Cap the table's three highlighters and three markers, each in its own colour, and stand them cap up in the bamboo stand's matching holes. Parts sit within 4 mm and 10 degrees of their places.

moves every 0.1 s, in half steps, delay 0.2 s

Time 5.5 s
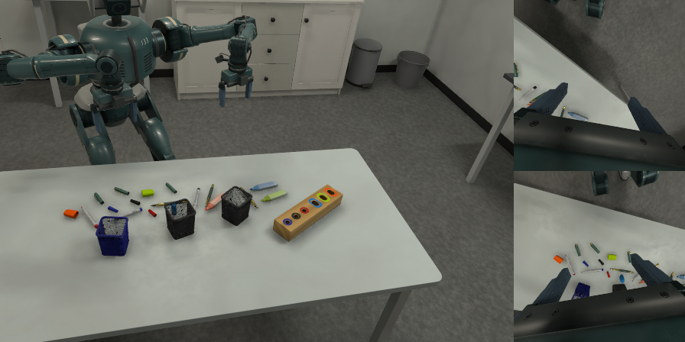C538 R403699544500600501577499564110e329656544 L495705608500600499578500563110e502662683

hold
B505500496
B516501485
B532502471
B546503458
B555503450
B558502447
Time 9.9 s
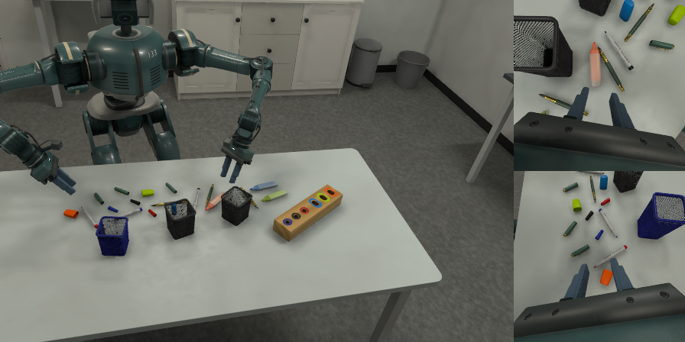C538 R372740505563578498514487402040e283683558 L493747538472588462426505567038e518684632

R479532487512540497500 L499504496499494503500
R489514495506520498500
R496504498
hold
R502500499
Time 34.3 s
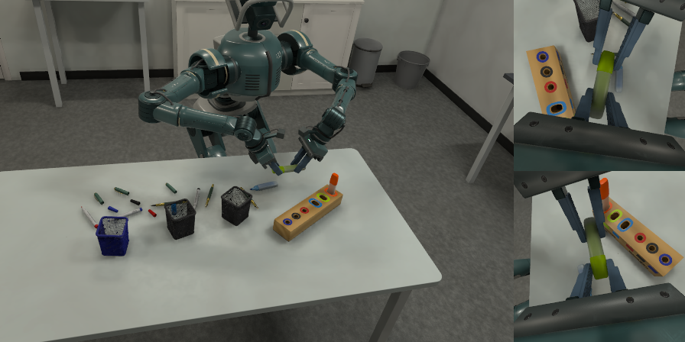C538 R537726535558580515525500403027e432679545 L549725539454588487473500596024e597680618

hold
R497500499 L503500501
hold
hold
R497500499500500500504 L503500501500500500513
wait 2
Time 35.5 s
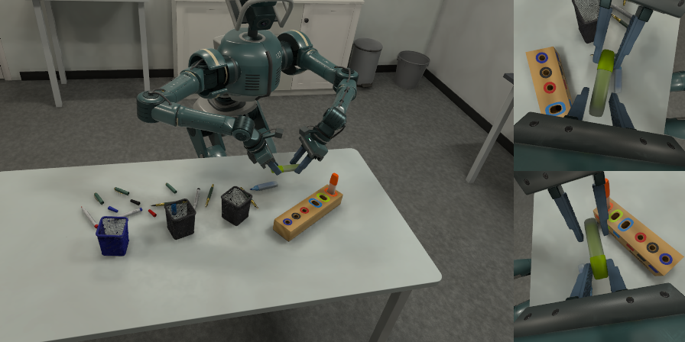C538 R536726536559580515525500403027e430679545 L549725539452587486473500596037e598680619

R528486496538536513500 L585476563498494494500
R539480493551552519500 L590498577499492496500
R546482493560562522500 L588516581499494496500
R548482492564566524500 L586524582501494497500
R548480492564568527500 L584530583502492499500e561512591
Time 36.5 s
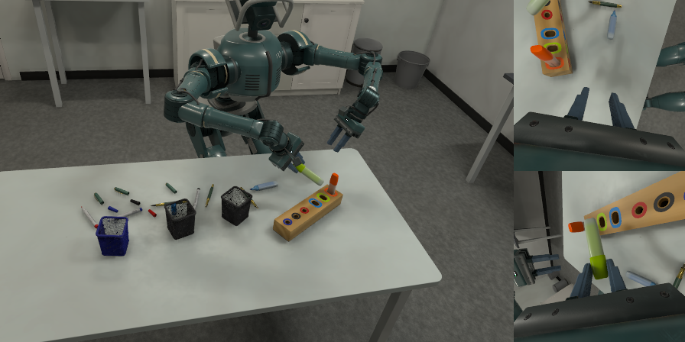C538 R556718533552577536435564458027e458672538 L591726576456588480462502592037e631679663

R551488490564562534500e563490501 L525514527
R552488492564562534500e568498501 L509506511501500502500
R552494492563560537500 L501502502
R554500491565560536500
R548510492557552532500
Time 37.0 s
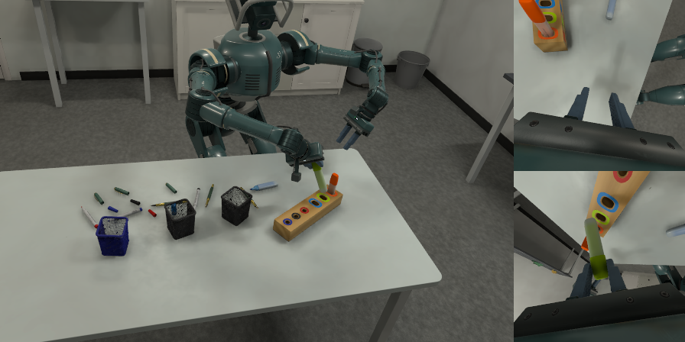C538 R568715531553570548415544529027e472670538 L599730585455587479459500591037e633681671

R535528496544538526500
R521532496527524516500
R509526499512510507500
R502514499
hold
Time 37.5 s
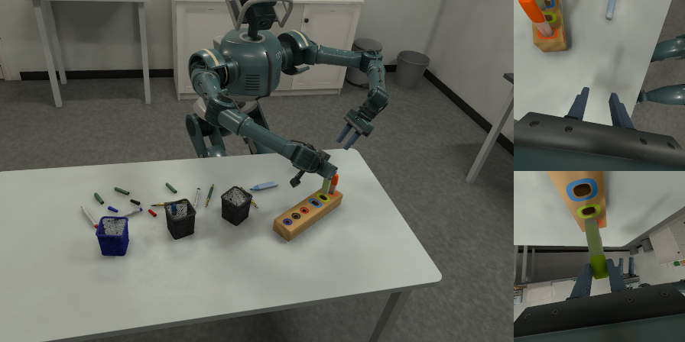C538 R579719529556561556431498572027e486676540 L599729584454587480459500591037e633681671

hold
hold
R497502499
R497506499
R497510499
R500514500
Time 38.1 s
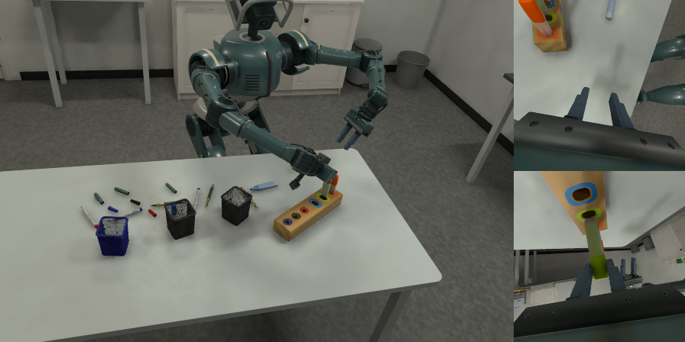C538 R579721529556561556431498572027e486677540 L599729584454587480459500591037e633681671

R500516500498500501500
R500516500
R500516500
R500516500
R500510500
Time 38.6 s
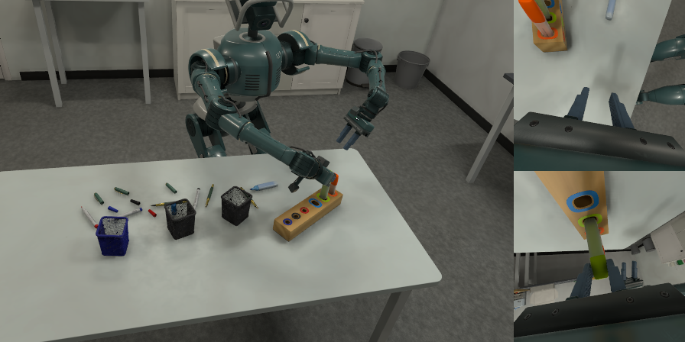C538 R579725529556561556431498572027e486679539 L599729584454587480459500591037e633681671

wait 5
R499500498
hold
hold
R499514498500500500490
R499528498
R499534498
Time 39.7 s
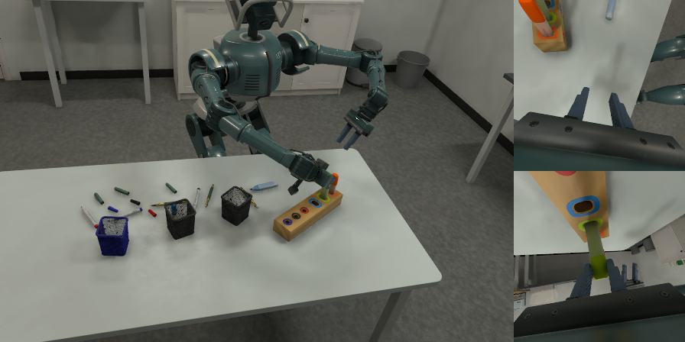C538 R579726529556561556430498572027e486679539 L599729584454587480459500591037e633681671

R500526500498500501513
R500514500
hold
hold
R500500500
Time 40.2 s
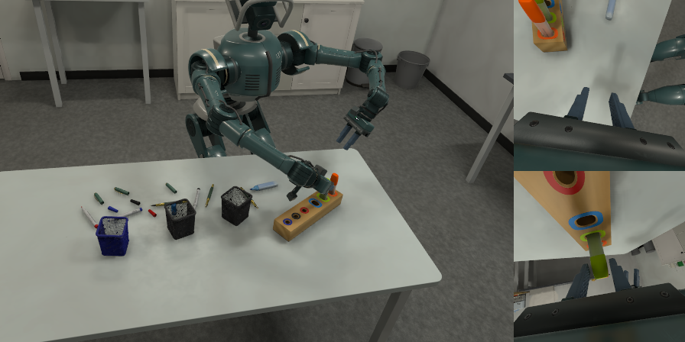C538 R578733529556561556430498572040e487683540 L599729584454587480459500591037e633681671

hold
hold
hold
R484482484 L475508488
R463462470 L443518473502498499500
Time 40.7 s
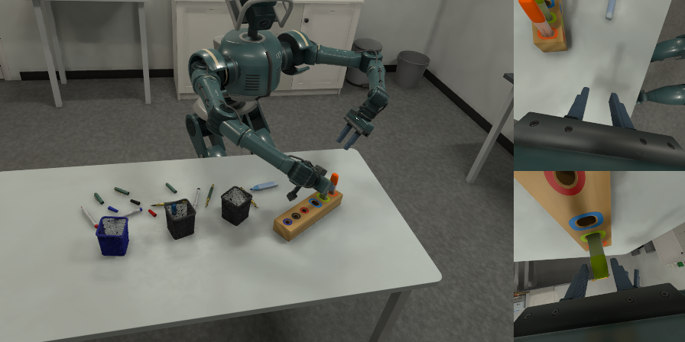C538 R578733529556561556430498572040e487683540 L599729584454587480459500591037e633681671

R425444463497506499500 L408530456
R395442469496512501500 L387536443502498499500
R372454475494516502500e361450497 L375538439e463508405
R364474480493516504500e356464512 L372540438e455506400
R360488485493516504500e361482523 L375540439
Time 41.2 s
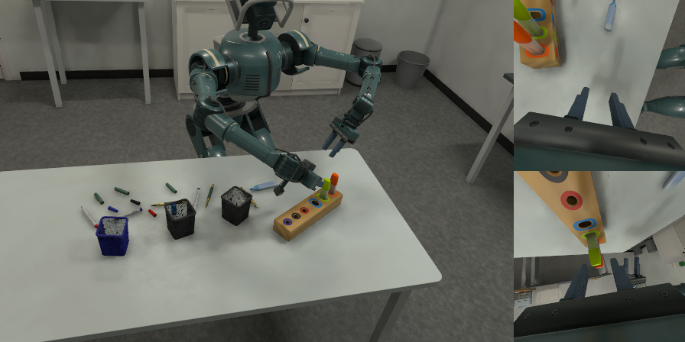C538 R564723522558563552434500575040e472676537 L581735576455587480458499591037e629683658

R359496486495518503500 L376540441499500498500
R360500488497518502500 L383538441497500499500
R358506489498518504500 L394534446
R358510489498518504500 L420526460496500501500
R359514491499518503500 L446518473
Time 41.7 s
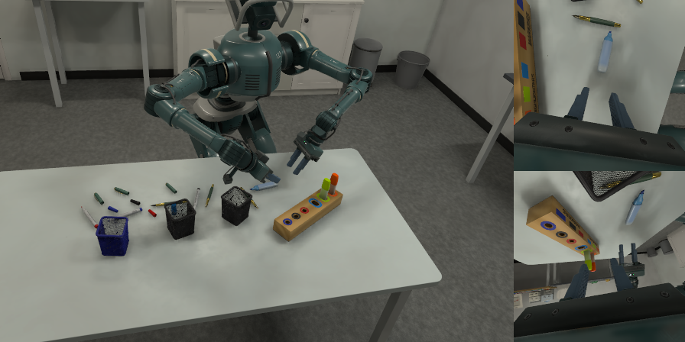C538 R527719517564567538447503585040e435672544 L548745560456587481458499591037e614687633

R361518490501518502500 L474508486498500501500
R361524490501518502500
R359528491502518499500
R362532491502516499500
R362542491503516498500e463536556
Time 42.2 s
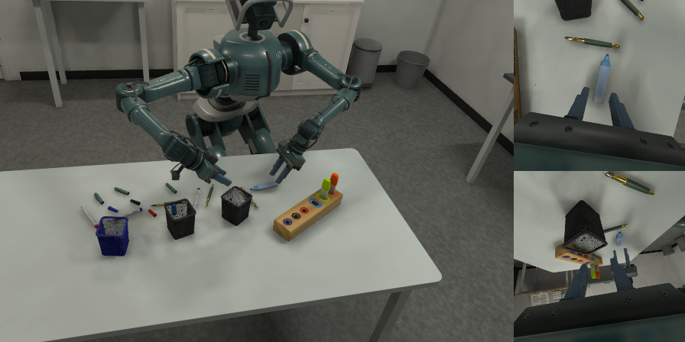C538 R487723514569568525464503593040e406685565 L536750553455587479458500591037e605690624

R367550492503516498500e472534548
R384558496505514497500
R404566497503512498500
R437562496502508499500
R469550497
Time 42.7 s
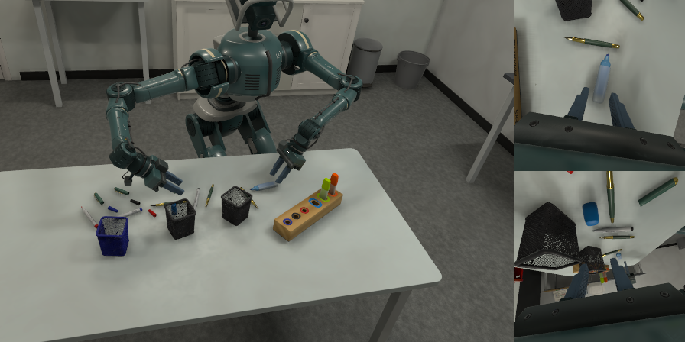C538 R453736512574565516478501598040e398691577 L536749553455587479458500591037e605690624

R489528498
hold
hold
hold
hold
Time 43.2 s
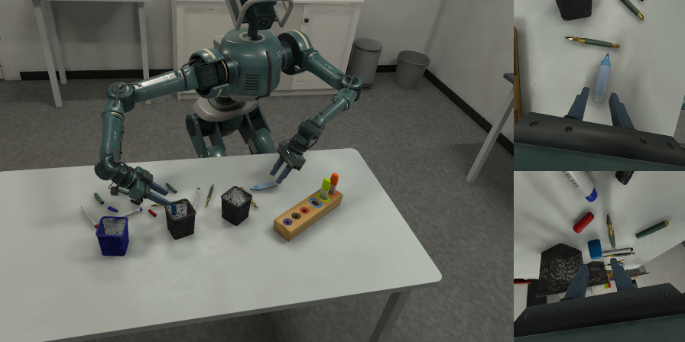C538 R446745511575565515481500598040e399691576 L536750553455587479458500591037e605690624

hold
R503500501
hold
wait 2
R510502501502500499500 L485508496
R522508500 L472516490500502500500e476502482
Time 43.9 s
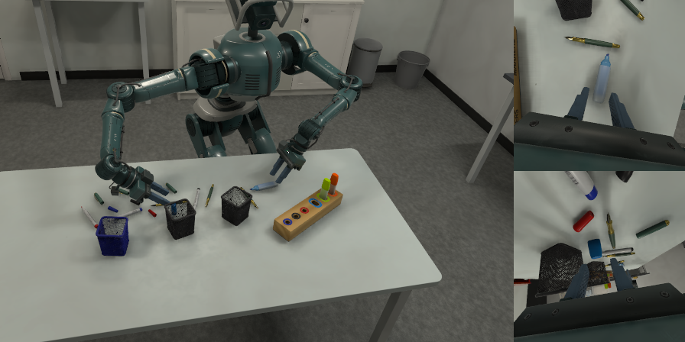C538 R446745511575565515481500598040e399691576 L536750553455587479458500591037e605690624

R529514500500498500500 L470526491
R529520500500496500500e508482483 L481532493
R519530499e512478478 L490534499
R510540501e513486477 L497526499
R504538499e511490481 L500514500
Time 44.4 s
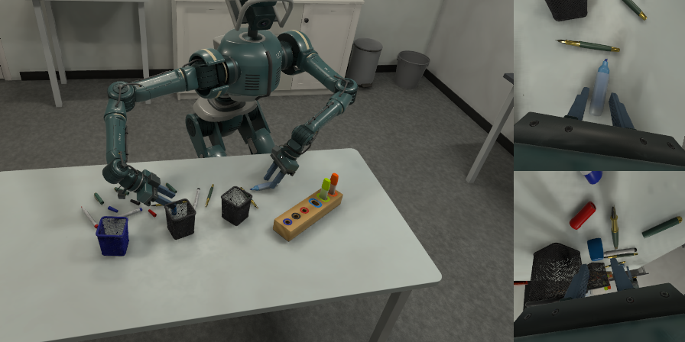C538 R453749511575564517479500598040e401688572 L530756551455587480459500591037e600693621

R502532499e511492483 L500506500
R500518500
hold
hold
R499500498500500500460 L500504500502502499463
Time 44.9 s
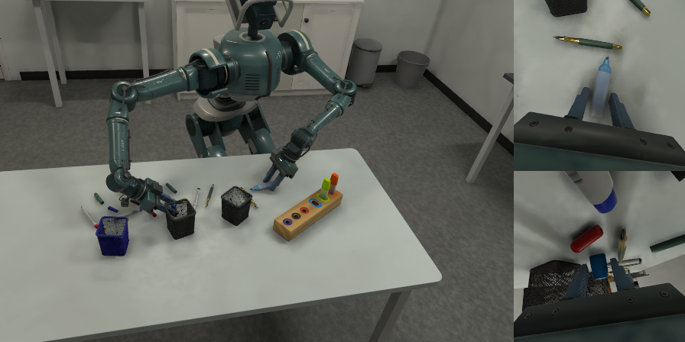C538 R453756511575564516479500598040e403686569 L530758551455587479459500591037e600694621

hold
hold
hold
hold
hold
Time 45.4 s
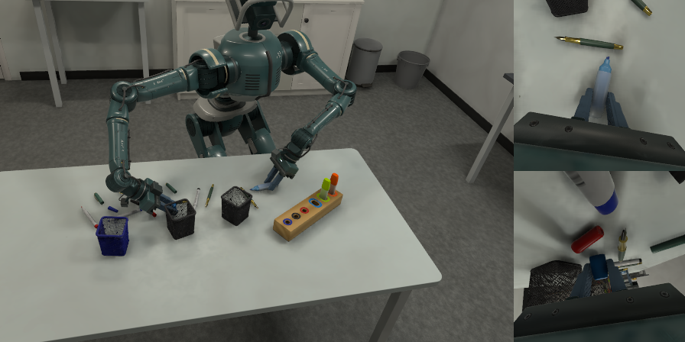C538 R453756511575564516479500598027e403687569 L531758551455587480460501591025e600694621

R500472500500500500506 L498478504500500500496
R503438501497498499500 L503450501500498500500
R513402501489488498500 L528418484502492499500
R528382503479476497500 L554406469503486498500
R553386503462458494500 L575410457501482497500
R571402506447440489500e504498495 L584422453501480497500e513456508
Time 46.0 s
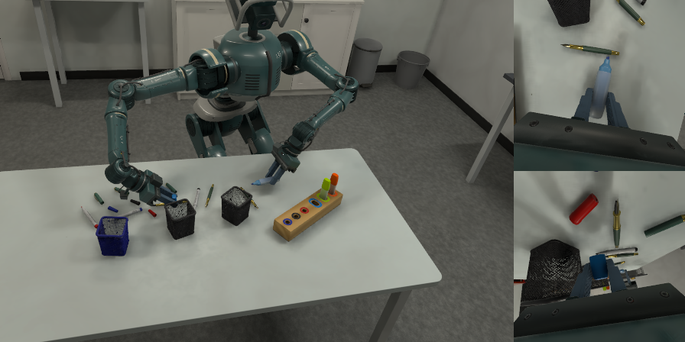C538 R454744511575564517475503597027e400687573 L532748550456587479457500590025e601689621

R584428507438430486500 L588434451500480500500e508466504
R585450506437426485500e525488462 L582444453499482503500e505476504
R587468507437426482500 L562462463498486504500
R587482507437426482500 L541478475498490501500
R585486506439426481500 L520488487
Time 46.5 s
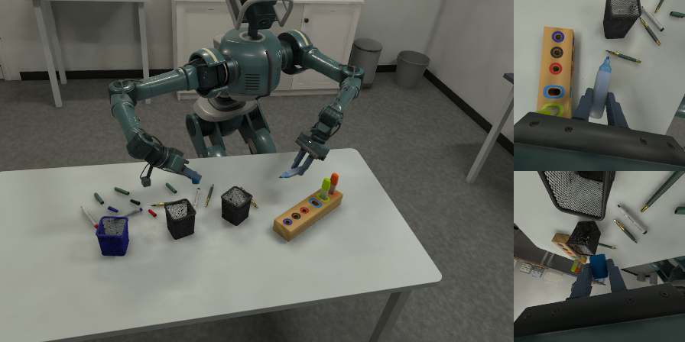C538 R472721513570567524435547559027e403685568 L554728538460587472443500582025e604679623

R585492506438426479500
R585500506440426478500 L500502500
R587504507441426477500e549480458
R585506508443424476500e552480458 L500500500498498501500
R584508507442424474500e556486458
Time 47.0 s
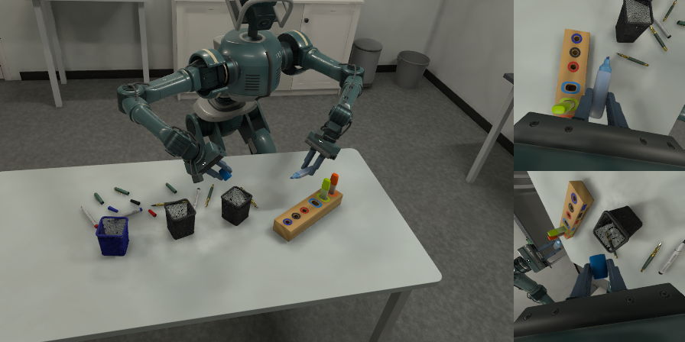C538 R495718515564571531434571475027e414681557 L559725535461587470439500579025e604678623

R585514506443424473500e560492460 L500500500500500500500
R585514506445424472500e562492463
R585516506445422472500 L500500500
R584520507447422471500
R580522504451426470500
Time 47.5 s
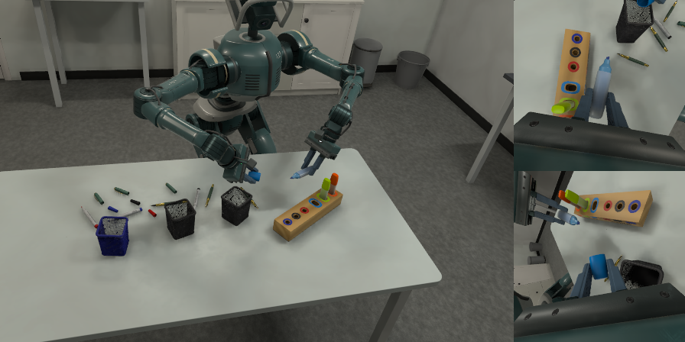C538 R520721518556574537499545411027e433677544 L559725535461587470439500579025e604678624

R573520504455434472500
R555516504467450479500
R536510503478466486500
R517506501488482493500
hold
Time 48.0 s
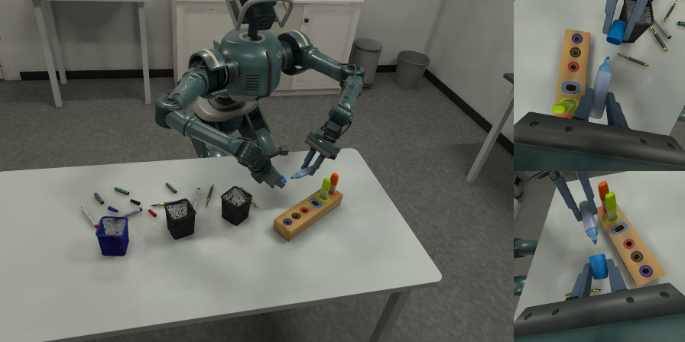C538 R538726519552576539554506416027e447680539 L559725535461587469439500579025e604678624

hold
hold
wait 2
R498500501
hold
hold
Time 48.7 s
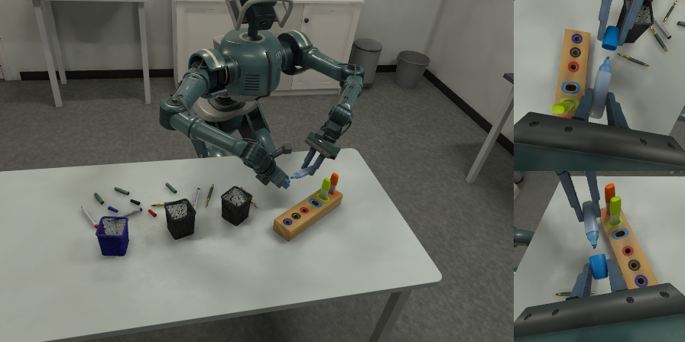C538 R540726519551576540561500421027e449680539 L559725535461587470439500579025e604678624

hold
R505500504500500500490 L495498496500500500490
R508502509 L490496492
R512502511498502501500 L486498490
R515502512 L486498490502498499500
R515500512 L486500490
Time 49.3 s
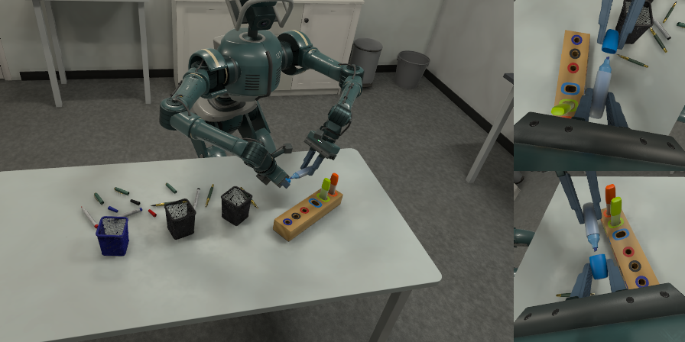C538 R541727521551576539561500421027e449680539 L558725534461587470439500579025e602678622

R514500510 L485500488
R514500510 L485500488
R514500510 L486500490
R514500510 L487498492
R516498513501498497500 L483498489
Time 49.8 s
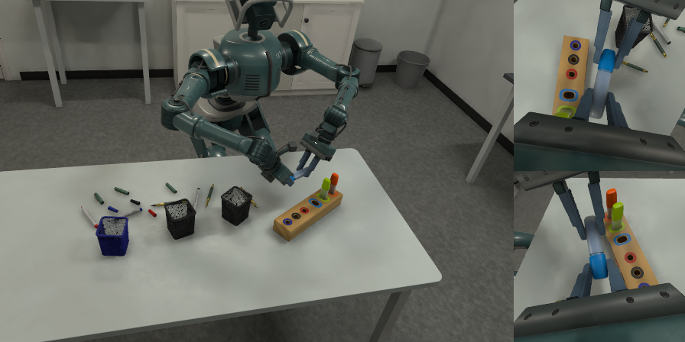C538 R545727523551577538560500420027e451680538 L555725531462588470438500579025e599678620

R514498514 L482498491
hold
R511498512 L485498496
R507498510 L490498499
R502500506 L497498502
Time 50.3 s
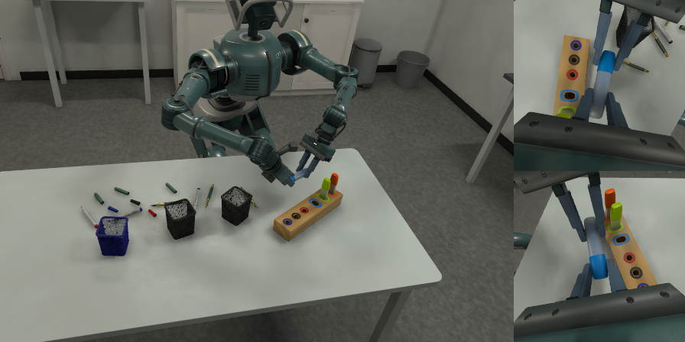C538 R545727523551577538559500420027e451680538 L555725531463588471438500579025e598678619

R498500501 L501500504
R496500498
hold
hold
hold
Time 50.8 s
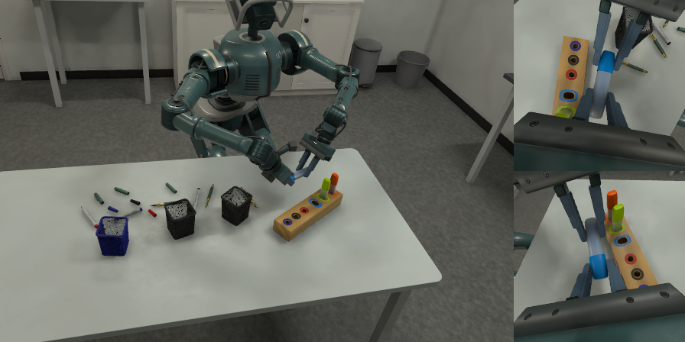C538 R545727523551576539561500420027e451680538 L554725531462587470438500579025e599678620

R499500498500500500504 L504500502500500500513
hold
hold
hold
L505486504
L518462512500502500500
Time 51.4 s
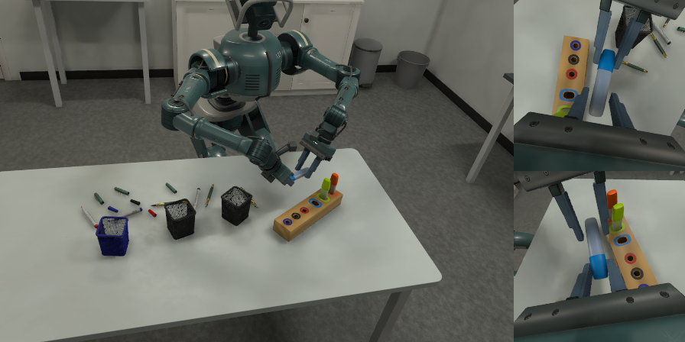C538 R544727523551576539561500420027e450680538 L555725532462587470438500578038e600679620

R502498499506508506500e503492501 L529450522492518491500
R509494499518524512500 L539456529476548475500
R519488499533542521500 L544470530468572463500e533478528
R526484499547560531500 L543482529468582459500e530482530
R528482498556570537500 L539490527468582456500e527488526
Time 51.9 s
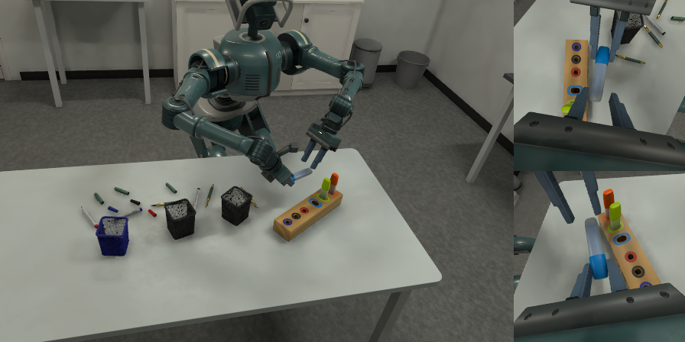C538 R546726523551576540551511414027e453679538 L562715537465588468458516590038e606673626

R531480499557574539500 L537496526468584456500e528492527
R531482499558572540500 L536496524471584457500
R529484497559572542500 L536498524476584456500
R529484497559572545500 L534498523477586455500
R531482499559572545500e536478503 L534500523480586456500
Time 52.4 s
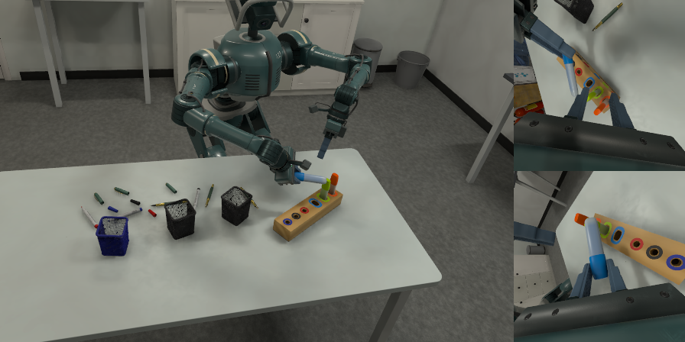C538 R553721523552573545490557419027e460675537 L571713543475591466532541585038e612671632

R533482499559572545500e538478503 L533502524482586455500
R532486498559570545500e539480505 L536502524482586455500
R531488499559570545500e540486502 L534502523484586455500
R531488499558570548500 L534502523486584454500
R531490499560568547500 L532502522489586452500e515488526
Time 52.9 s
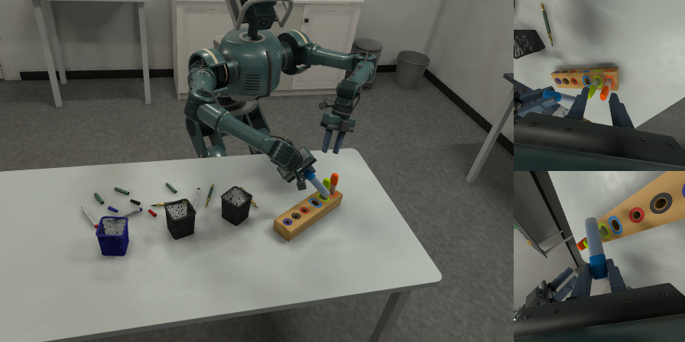C538 R562717522553569550424564493027e473669538 L581713550487592463596520518038e619671640

R532492498561568548500 L533502524492586452500
R528504498556560544500 L532502522492586452500
R523516499546550537500 L534504523495586453500
R516524499531536525500 L533504521497586452500
R509520499515518512500 L532504522498586451500e513492527
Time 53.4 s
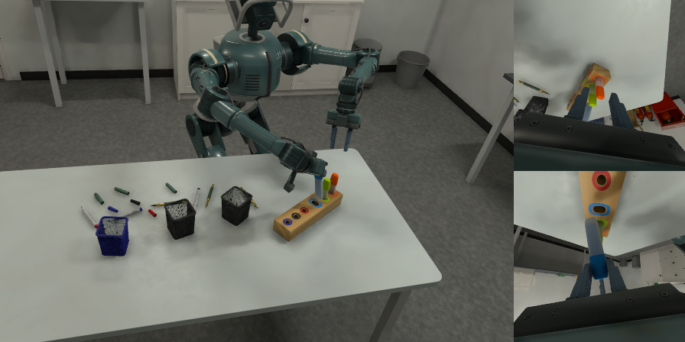C538 R569715522554565553421518558027e481669540 L589714556497592461584481450038e622670645

R502514499 L532504522499586452500e514488532
L534504523501586451500
L533504521503586450500
L532504522504584449500
L532504522507584450500
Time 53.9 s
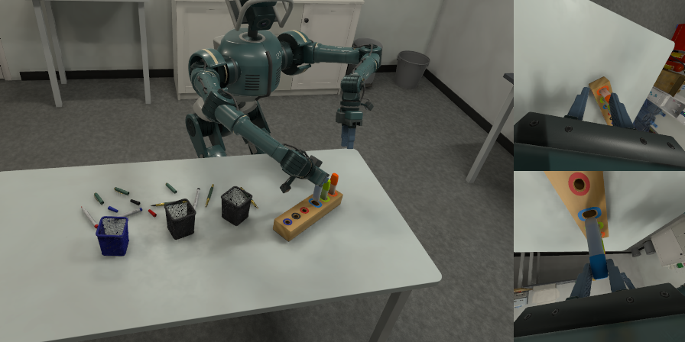C538 R571720522556563554431500572027e483671540 L598715562507591458510458410038e626668653

L532504522510584450500e510492529
L531504521510582450500e509488532
R500500500501500502500 L529504519509576453500
L524506518508564461500
L518504512506546472500
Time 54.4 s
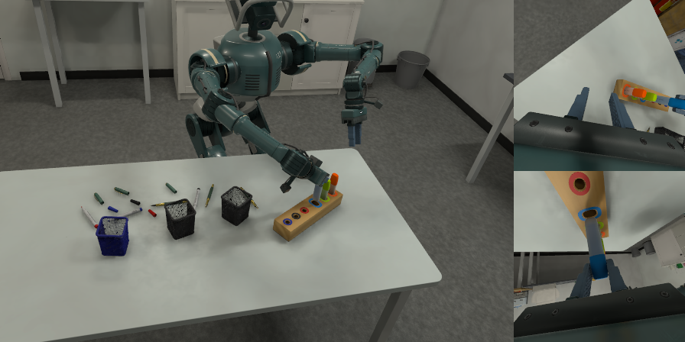C538 R571720522556564554430500572027e483671540 L606716568515588456430478432038e629667661

L510502508505526482500
hold
hold
hold
R501508502
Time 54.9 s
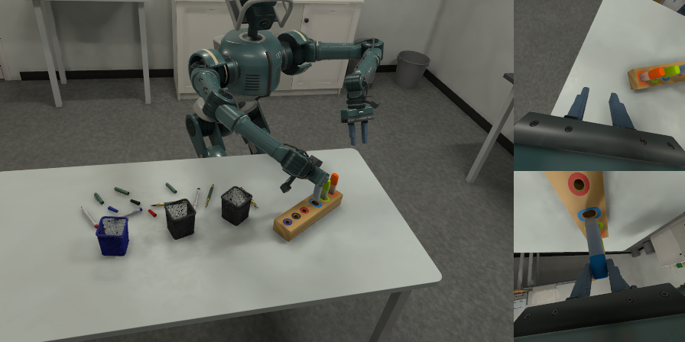C538 R571720522555564554430500572027e484671540 L610717570519587454408500462038e630667665

R501514502501498497500
R501518502
R501516502
R501516502
R500516500
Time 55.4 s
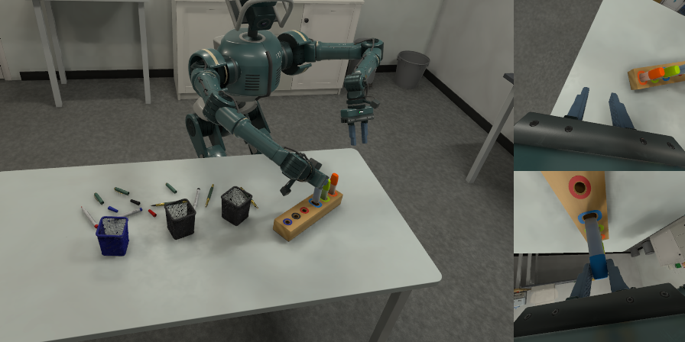C538 R571723522556563554430500571027e484673540 L610717570519587454408500461038e630667665

R500516500
R502516499
R500510500
hold
hold
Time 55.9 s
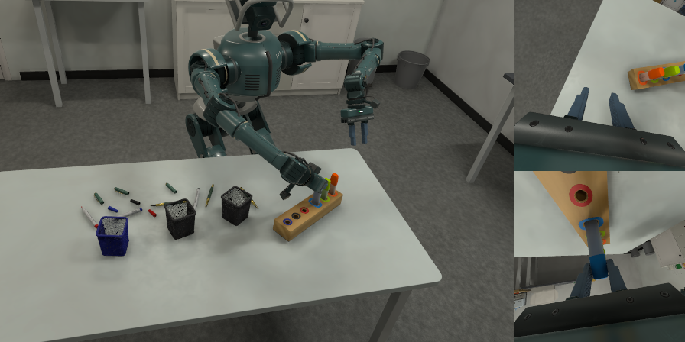C538 R572727522555563555430500571027e485675539 L610717570519587454408500461038e630667665

hold
R502514499500500500490
R502528499
R500532500
R500526500500500500513
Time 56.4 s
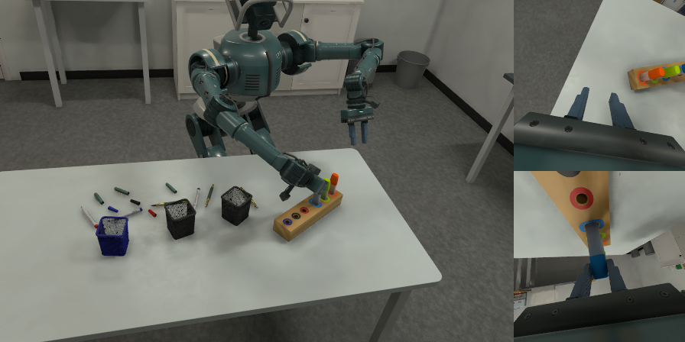C538 R571729522555563554430500571027e485676539 L610717570519587454408500461038e630667665

R500514500
R500506500
hold
R496498498
R489486491
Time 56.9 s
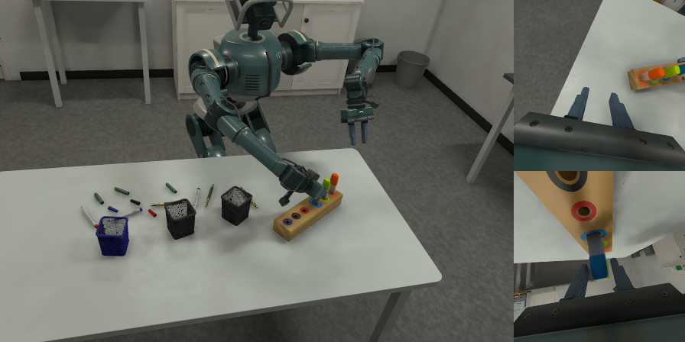C538 R572733522555563555430500571040e486679539 L610717570519587454408500461038e630667665

R481468482
R473438474
R471418474
R478424481
R488446489
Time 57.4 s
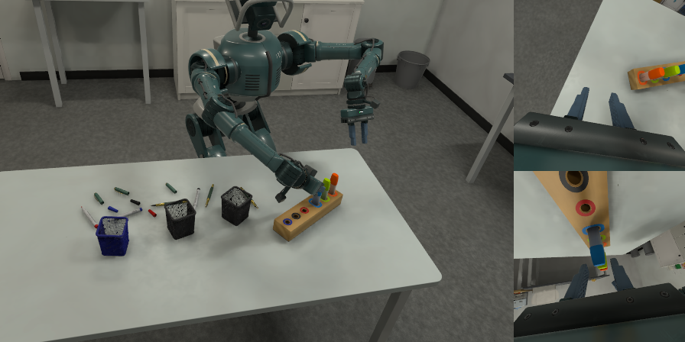C538 R567724518556563554430500571040e483676539 L610717570519587454408500461038e630667665

R497472495
hold
hold
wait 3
B501496494
B502490484
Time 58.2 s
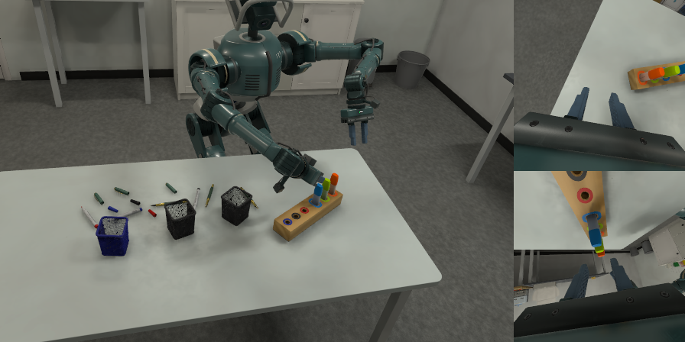C538 R565714516555563555430500571040e482671539 L610717570519587454408500461038e630667665

B504483472
B505477462
B505472453
B506468446
B507466442
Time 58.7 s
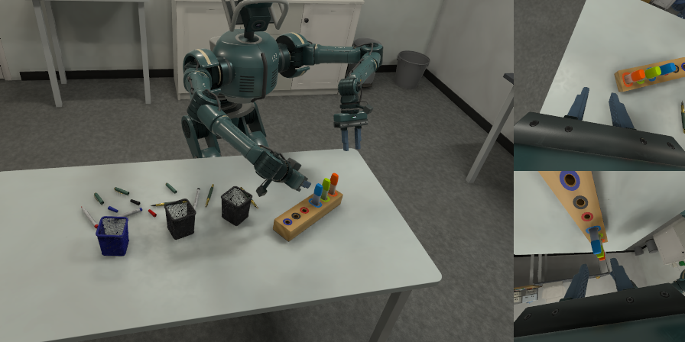C538 R550714507559563550435500576040e469671536 L599717558516587453405500468038e626667651

B507465441
B506465441
B506467445
B506471450
R501500502 B505476458
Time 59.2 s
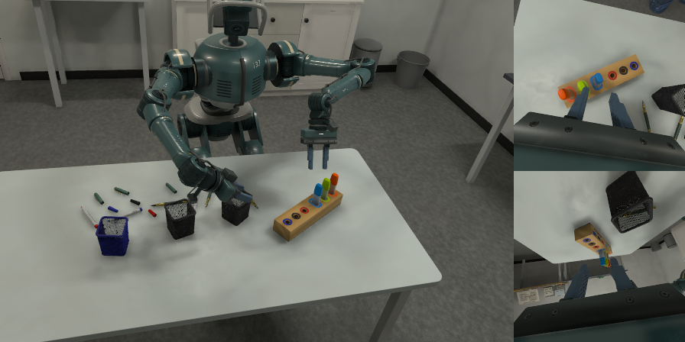C538 R499714486569563535454500589040e424671534 L559717524505587451400500491038e604667605

B504481467
B502487478
B501494490
hold
hold
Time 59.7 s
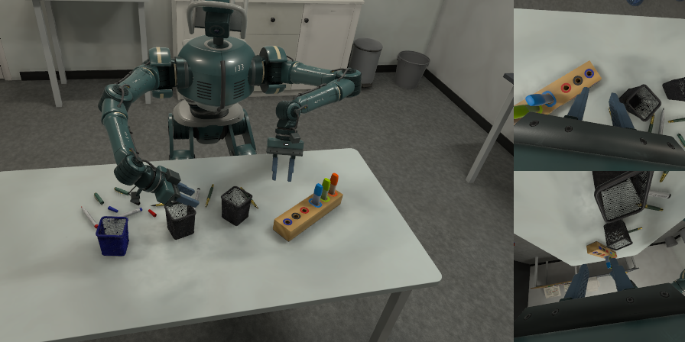C538 R470714480573563526466500594040e405671536 L534717510499587450400500503038e591667588

hold
hold
R487508509489492498485 L476508511502500499487
R473518521474484498500 L450518522503500498500
R450532536456470496500 L417528534506498494500
